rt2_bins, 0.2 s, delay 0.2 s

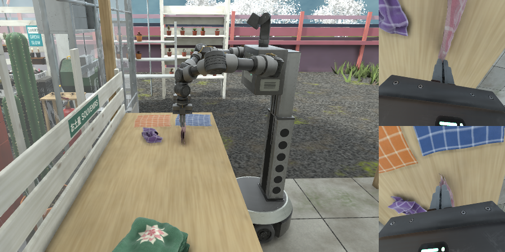R 567 37 927, 0 0 -100, -100 2 0, 2. L 569 267 927, 0 0 -100, -100 2 0, 2. Base. Camera 604 1750 1486, -5 -93 -36, -100 5 0

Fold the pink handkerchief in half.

0 136 128 129 128 128 128 255 136 128 129 128 128 128 255 128 128 128
